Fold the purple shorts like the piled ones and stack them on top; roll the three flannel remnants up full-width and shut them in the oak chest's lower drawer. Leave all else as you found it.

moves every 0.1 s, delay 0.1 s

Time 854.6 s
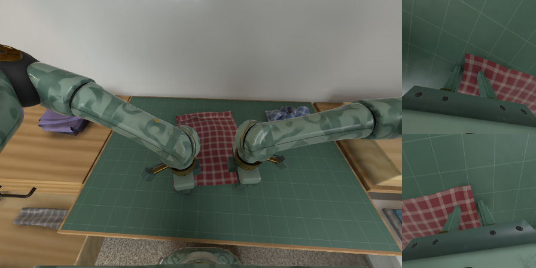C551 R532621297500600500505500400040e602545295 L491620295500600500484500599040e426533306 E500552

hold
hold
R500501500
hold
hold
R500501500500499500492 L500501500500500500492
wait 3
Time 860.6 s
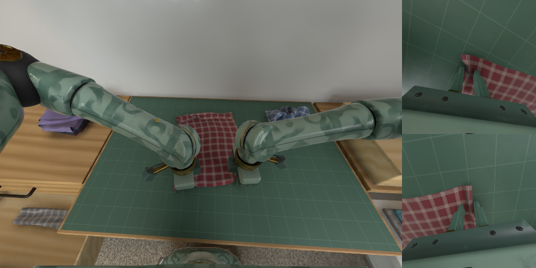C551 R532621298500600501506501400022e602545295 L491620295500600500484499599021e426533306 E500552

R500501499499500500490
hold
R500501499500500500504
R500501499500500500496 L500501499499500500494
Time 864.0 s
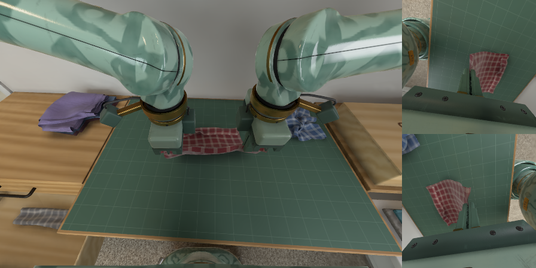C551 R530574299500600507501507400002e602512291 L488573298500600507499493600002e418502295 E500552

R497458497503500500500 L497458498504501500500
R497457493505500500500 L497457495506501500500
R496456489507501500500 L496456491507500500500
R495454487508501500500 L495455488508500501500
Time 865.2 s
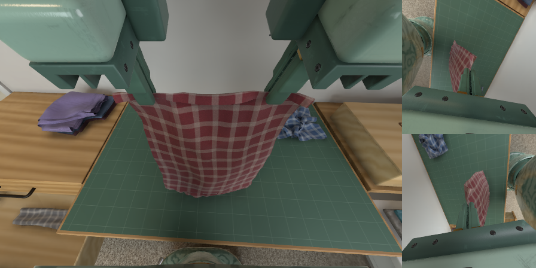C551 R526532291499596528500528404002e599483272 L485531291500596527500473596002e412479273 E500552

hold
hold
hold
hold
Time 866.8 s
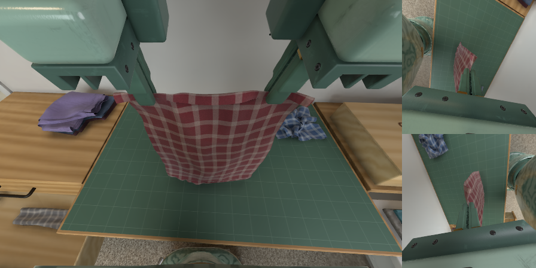C551 R526532291499596528500528404002e599483272 L485531291500596527500473596002e412480273 E500552

hold
hold
hold
hold
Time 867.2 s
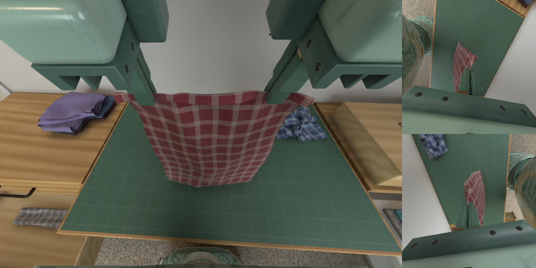C551 R526532291499596528500528404002e599483272 L485531291500596527500473596002e412480273 E500552

hold
hold
hold
hold
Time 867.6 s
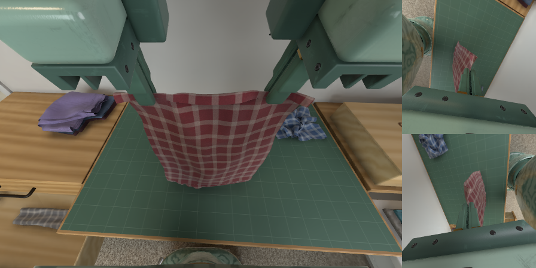C551 R526532291499596528500528404002e599483272 L485531291500596527500473596002e412480273 E500552

hold
hold
hold
hold
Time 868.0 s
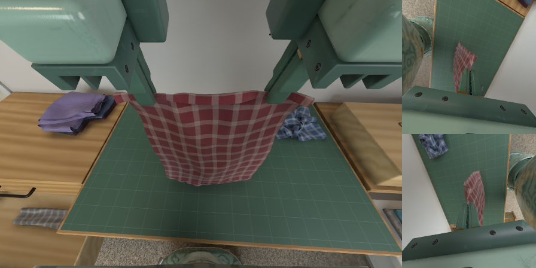C551 R526532291499596528500528404002e599483272 L485531291500596527500473596002e412480273 E500552

B498500500
B488500498
B473501495
B458502493
B448502492
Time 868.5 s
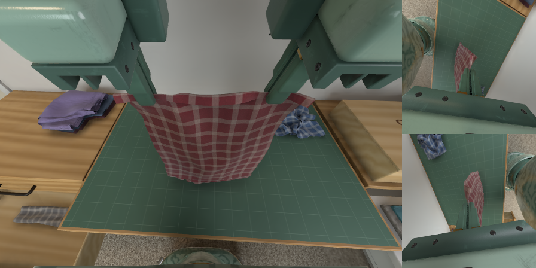C552 R526532291500596527500527404002e599483270 L485532291500596527500473596002e412479272 E500552

B443502491
B444502490
B450502491
B462502494
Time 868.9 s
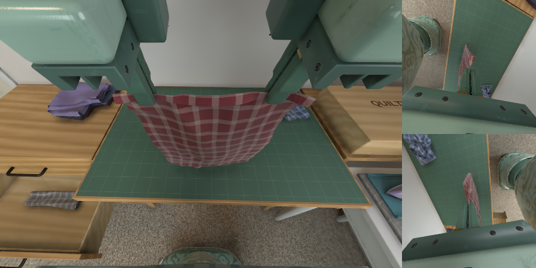C551 R526532291499596528500528404002e599483272 L485531291500596527500473596002e412480273 E500552

B476501497
hold
hold
hold
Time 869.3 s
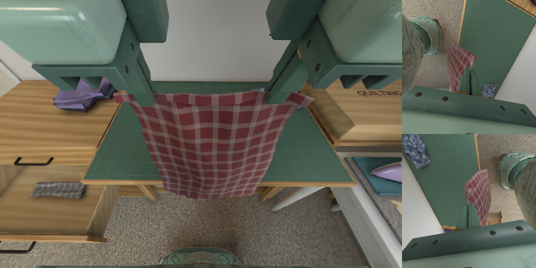C551 R526532291500596528500528404002e599483273 L485531291500596528500472596002e412480274 E500552

hold
hold
hold
hold
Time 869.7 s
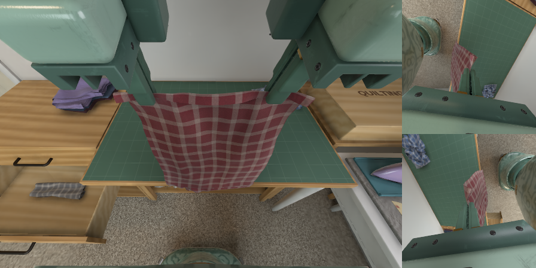C551 R526532291499596528500528404002e599483272 L485531291500596527500473596002e412480273 E500552

hold
R494507487499500500500 L493507487499500500500
R488515476498501499500 L487515477498500500500
R490525480496501499500 L489525481496500500500
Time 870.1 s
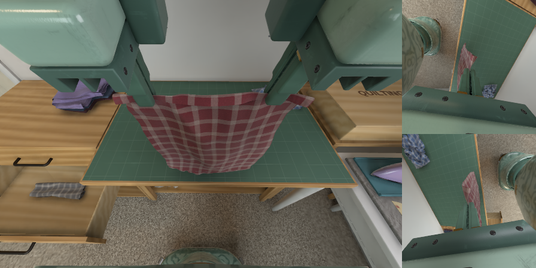C551 R525533289499596527500527404002e598483272 L484532289500596527500473596002e411480273 E500552

R496531493493500500500 L495531492494500500500
R501536501492500501500 L500535500492500500500
R501536502492500501500 L501536501492501500500
R499534499493500500500 L500535499493501500500
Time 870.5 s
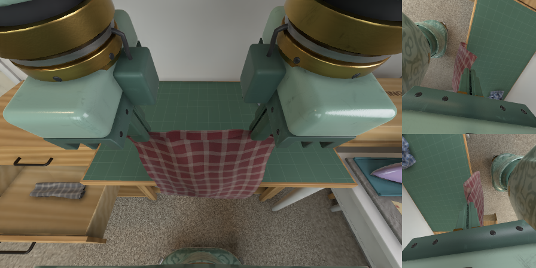C551 R523545284500598519499519402002e595486277 L481545285500598519500481598002e409484277 E500552

R499532498494500500500 L499532498494500500500
R500521499496500500500 L500520499496500500500
R501508500
L500500499
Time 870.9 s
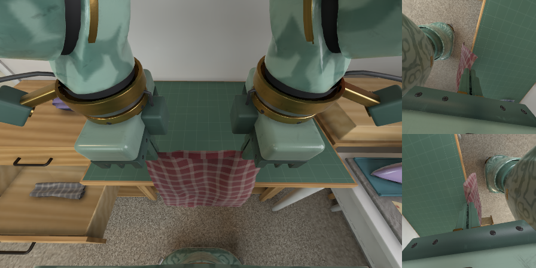C551 R523558284500599511500511401002e594493284 L481557284500599511500489599002e410491284 E500552

hold
hold
hold
hold
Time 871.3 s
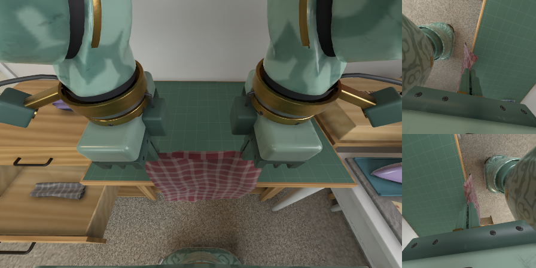C551 R523558284500599511500511401002e594493285 L481558285500599511501489599002e410492284 E500552

hold
hold
hold
hold
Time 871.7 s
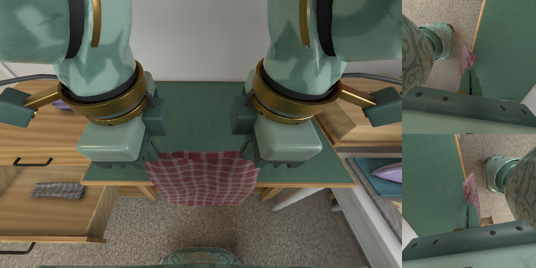C551 R523558284500599511500511401002e594493285 L481558285500599511501489599002e410492284 E500552

hold
R500508512501500500500 L500508512501500500500
R500517526503500500500 L500517525502500500500
R500522533503500500500 L500522532503500500500
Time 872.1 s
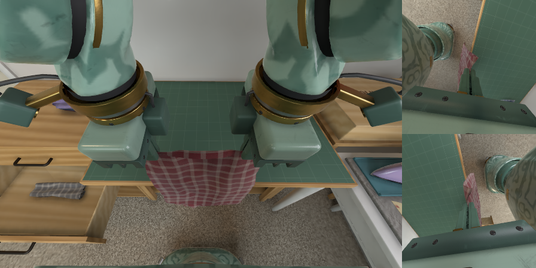C551 R523559286500599511500511401002e594494286 L481559286500599511501489599002e410493285 E500552

R500521533504501500500 L500522532504500500500
R501520531504500500500 L500521530504500500500
R500520531504500500500 L500520531504500500500
R500521532504500500500 L500521532504500500500
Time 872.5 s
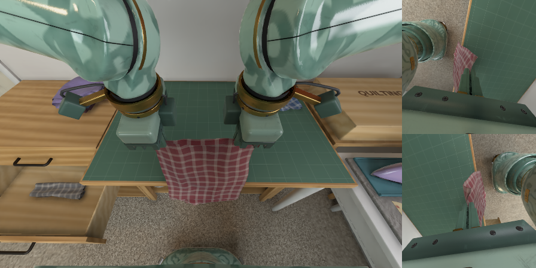C551 R523568299500599515500515401002e595503291 L481568299500599515500485599002e410501291 E500552

R500521532504500500500 L500521532505500500500
R500521531504500500500 L500521531505501500500
R500521531504500500500 L501521531504501500500
R500521533505500500500 L501521533505500499500
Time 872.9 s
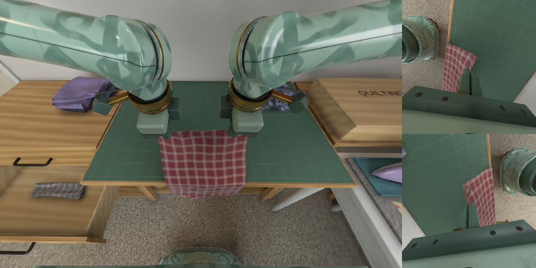C551 R523577312500598520500520402002e594511295 L481577313500598520500480598002e410509295 E500552

R501522536506500500500 L500522535506500499500
R501522536506500500500 L500522535506500500500
R500522536506501501500 L500522536506500500500
R500522536507501501500 L500521536506500500500
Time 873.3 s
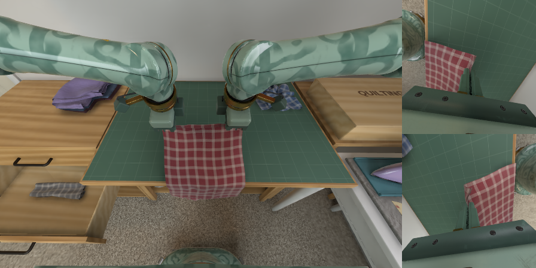C551 R523587327501597526500526403002e593520298 L481586327500597526500474597002e412519299 E500552

R500522536507500500500 L500521536507501500500
R500521536506500500500 L501522536507501500500
R500521536506500500500 L501522535506500499500
R501521536507500500500 L500521536506500499500
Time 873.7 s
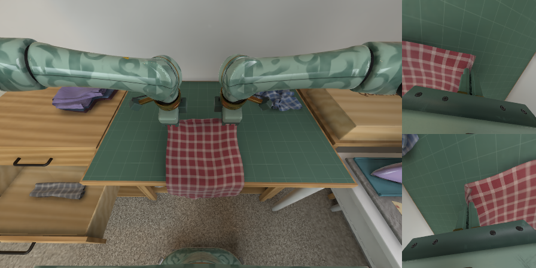C551 R523596342501594534499534406002e590530301 L481596342500594534501466594002e414528302 E500552

R500521536507500500500 L500520536507500500500
R500517535510500500500 L501517535511500500500
R500514535514500500500 L501514534515500500500
R500512534517500500500 L501512534517501499500
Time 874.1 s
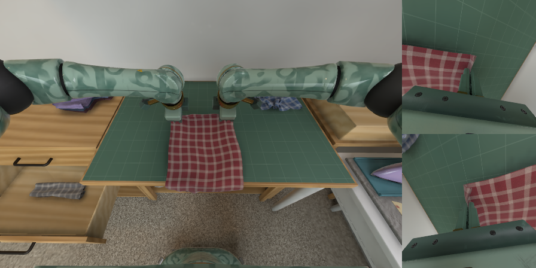C551 R523605357501591543500543409002e586538303 L481605357500591543500457591002e418537303 E500552

R500512534517500501500 L501511534517501499500
R500512534517500501500 L501511534516500500500
R500511535517500500500 L501511534516500500500
R501511535517500500500 L501511534517500500500
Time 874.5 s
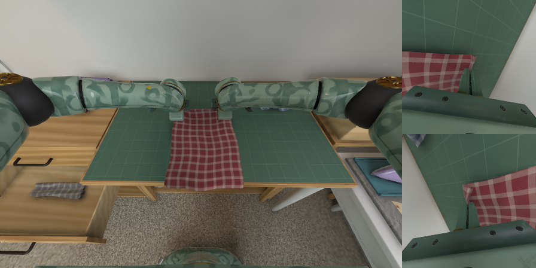C551 R523611371501579562499562421002e584546303 L481610371500579562500438579002e421545304 E500552

R500510532516500500500 L501510532516501499500
R500506519510500500500 L501506520511501499500
R499501507
L500498500
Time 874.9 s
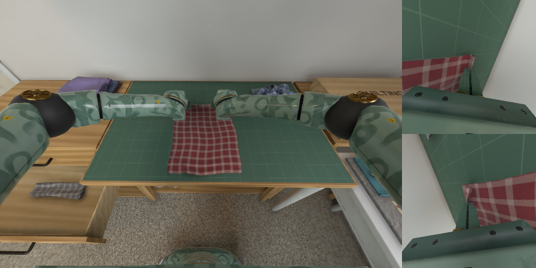C551 R523616383501565576500576435002e579553303 L481615383501565576501424565002e425552304 E500552

R500498499501499500500
hold
hold
R500500497501501500500 L500499496501499500500e500497500
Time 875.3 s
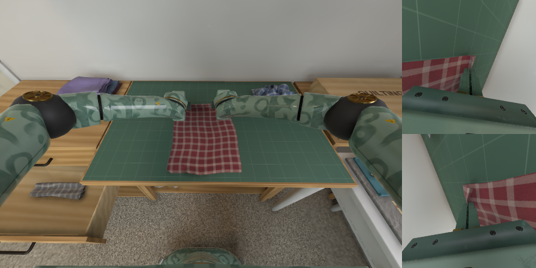C551 R523615383500564577500577436002e579554303 L481615384501564576501424564002e425553304 E500552

R500500494502501500500 L500499492502499500500
R500500492503500500500 L501500491503500500500
R500500492503500500500 L500501491503500500500
R500502493503500500500 L500502491503500500500
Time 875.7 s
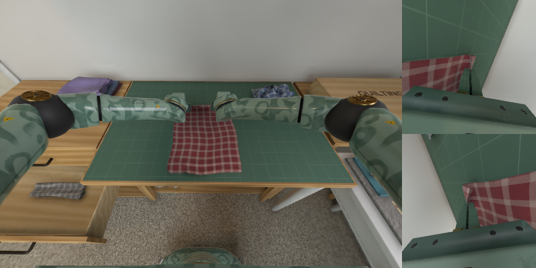C551 R523616382501563578500578437002e580555302 L481615381500563578500422563002e424553304 E500552

R500503493 L500503491502500500500
R500503493502500500500 L500504491502500500500
R500503494503500500500 L500503492502500500500
R500502496 L499502495
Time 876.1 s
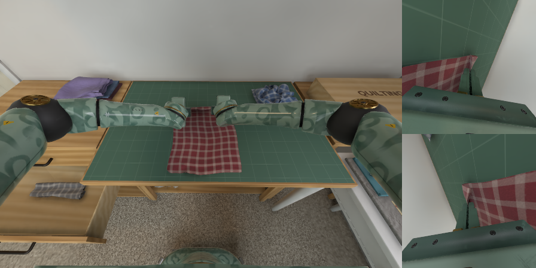C551 R523617379500560580499580440002e582556302 L481616378501560580500420560002e422555303 E500552

L500500498501500500500
hold
hold
R500499499500500500511 L500499500500500500511
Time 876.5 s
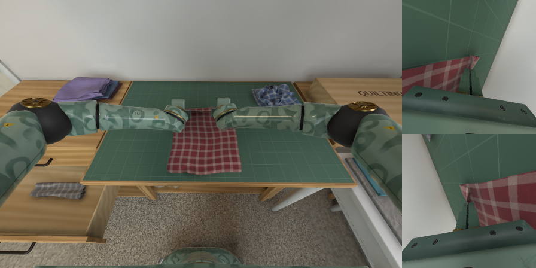C551 R523618378500559581499581441002e582557301 L481617377500559581500419559002e422555302 E500552

R500498499 L500499499
R500496496499500500500 L500497495499500500500
R500495492498500500500 L500496490498500500500
R500493489498500500500 L500494489497500500500
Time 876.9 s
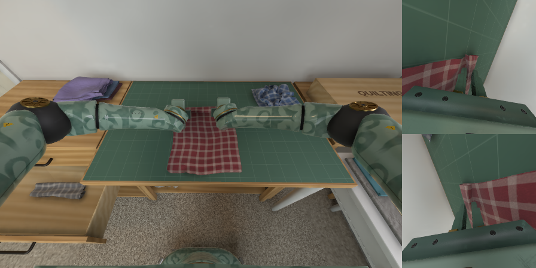C551 R523617377500559581499581441013e583557301 L481616376500559581500419559013e421555302 E500552

R500493489497500500503 L500493490497500500503
R500492494494500500500e502488503 L500492494494500500500
R500492498491500500503 L500492498491500500503
R499491499489500500500 L500491499489500500500
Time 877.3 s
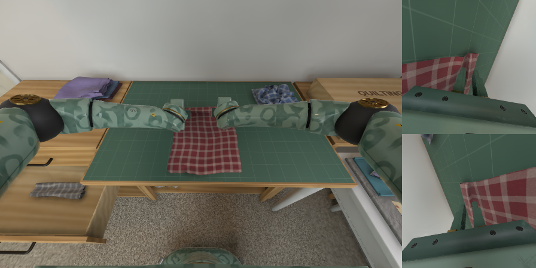C551 R523614374500563577499577437016e585554301 L481614373500563577500423563016e419553302 E500552

R500491499488500500503 L500492499489500500503
R500491499489500500500 L500491499489500500500e505483504
R500492498489500500505 L500492499488500500505
R499494492488500500500 L501492493488500500500
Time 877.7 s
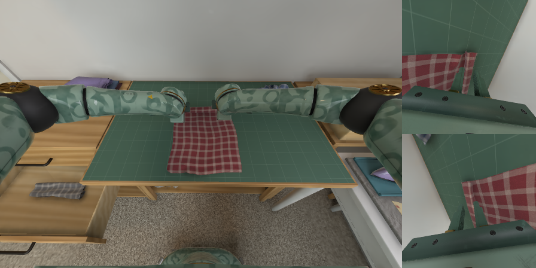C551 R523611373501575566500566425022e584548303 L481610372501575566500434575022e420546304 E500552

R497494486487500500506 L502494487488500500506
R497495482487500500500 L502495484487500500500
R497495482487500500505 L503495485487500500505
R497496482487500500500 L503496485487500500500
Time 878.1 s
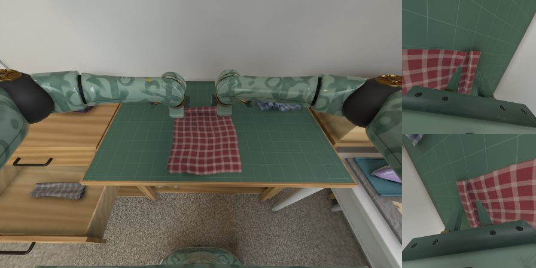C551 R522608369501586552500552414033e583544304 L482608368501586552500448586033e421542304 E500552

R497496483488500500500 L502496485488500500500
R498496489493500500500 L501496490492500500500
R499498495497500500500 L501498496
R500500499
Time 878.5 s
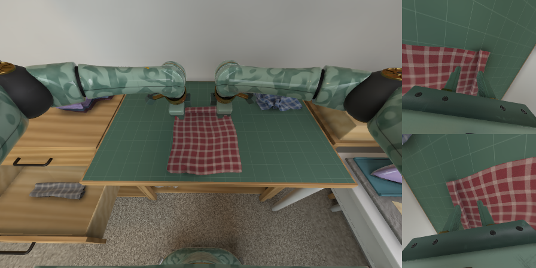C551 R521607362501592538500538408038e582542304 L483606363501593538501462593038e422539305 E500552

hold
hold
hold
R501499499 L499500499
hold
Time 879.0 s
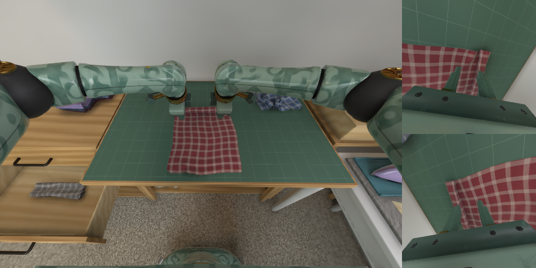C551 R521607362501593537500537407038e582542304 L483606362501593537501463593038e423539305 E500552

hold
hold
R501499479498500500500 L499499479498499500500
R501499459495500500500e515490496 L499499459495499500500
R501498450494500500500e517488495 L500498449493500500500
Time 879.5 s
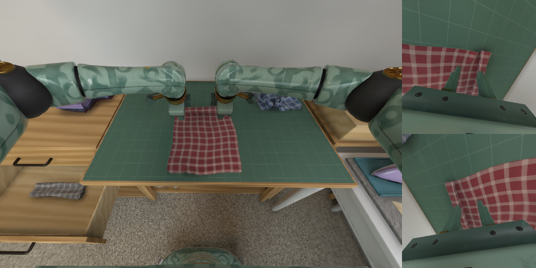C551 R522607359501593536500536407038e583541303 L483607359501593536500464593038e421539304 E500552

R501498450493500500500e513489496 L500498448493500501500
R501500451493500500500 L499500449493500501500
R501499451493500500500 L500499450493500500500
R501498449492500500500 L499498449492500500500
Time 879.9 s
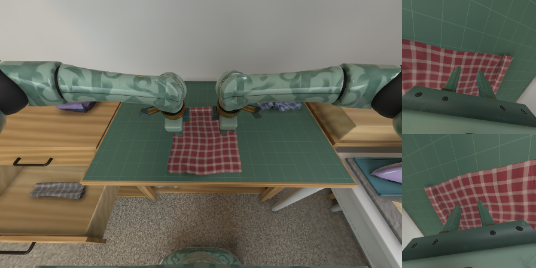C551 R522606339500596528500528404038e589537302 L483606339500596528500472596038e416535303 E500552

R502498449492500500500 L499498448492500500500
R502499450493500500500 L499499449493500500500
R501499450493500500500 L500499449493500500500
R501498450493500500500 L500499449492500500500
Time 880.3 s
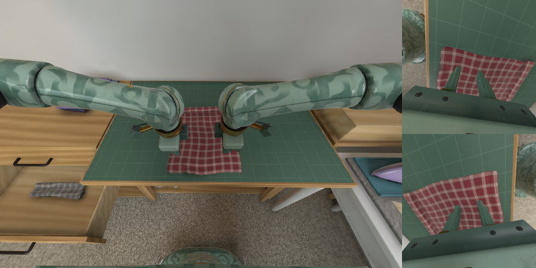C551 R523606318500598519500519402038e593534300 L482606318501598519500481598038e412532301 E500552

R501498450493501500500 L500498449492500501500
R501499450492500499500 L500498449493500501500
R501498453493500499500 L500498452493500500500
R501499469495500500500 L499499469
